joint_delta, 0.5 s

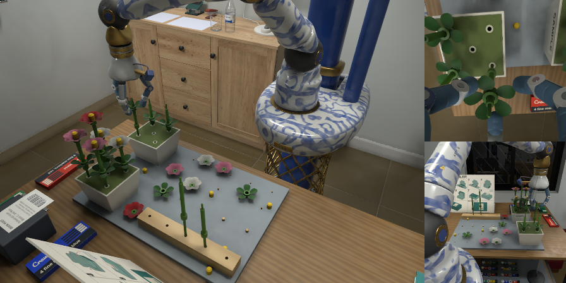R joints 9 44 -54 83 36 71 -34, 447 -350 983, 0 0 -100, 84 -54 0, 44, tips 0 -29 147, 26 15 147, -26 15 146. Torso joints 522. Base. Camera 968 263 1426, -67 -44 -60, -54 84 -1

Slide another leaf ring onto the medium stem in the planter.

R507531523534527442480485t500502499i497498499m504498499
